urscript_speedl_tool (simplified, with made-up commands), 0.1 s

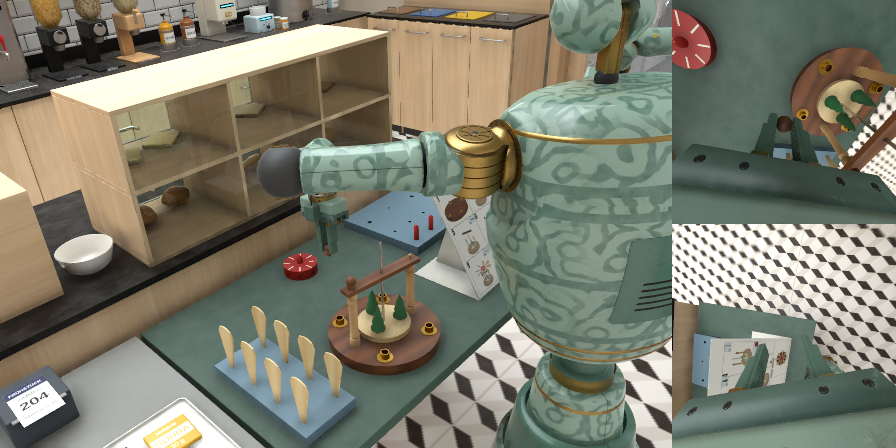R 627 506 1429, -1 92 40, 91 17 -37, 46. L -67 681 1144, 3 99 -14, 69 -13 -71, 20. Base. Camera 853, -3 48 88, 100 7 0

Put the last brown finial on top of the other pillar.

right: speedl(in_tool([0.000, 0.000, 0.000, 0.00, 0.00, 0.00]), a=5)
right: rq_move(149)
left: speedl(in_tool([0.045, 0.085, -0.018, -0.24, 0.16, 0.69]), a=5)
left: rq_move(254)
set_base([0.000, 0.000, 0.00])
